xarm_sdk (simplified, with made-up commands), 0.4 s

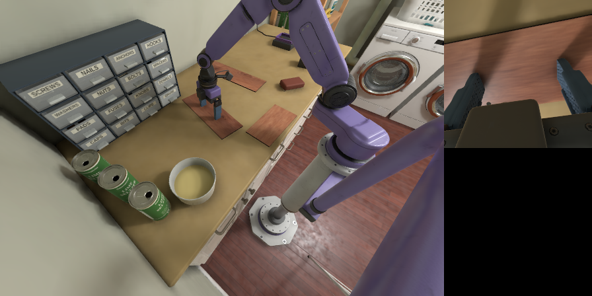R 483 178 17, 0 0 -100, 100 -4 0, 94. Camera 35 493 501, 44 -38 -82, -65 -76 0
arm.set_servo_cartesian([482.5, 177.6, 16.9, 180.0, 0.1, 87.6])
arm.set_gripper_position(849)

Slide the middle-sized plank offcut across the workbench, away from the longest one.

arm.set_servo_cartesian([411.4, 229.7, 12.9, 180.0, 0.0, 77.5])
arm.set_gripper_position(850)
